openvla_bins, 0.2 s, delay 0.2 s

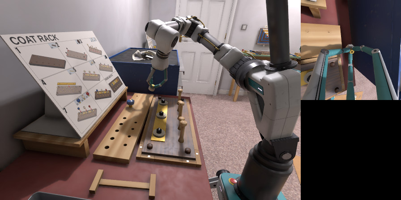R 14 -81 873, -20 60 78, 68 -49 55, 11, tips 0 -10 198, 12 5 199, -12 4 199. Base. Camera 362, 3 -91 -42

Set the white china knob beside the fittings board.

126 133 118 133 154 172 0 128 129 128 128 128 128 128 128 128 128 128 128
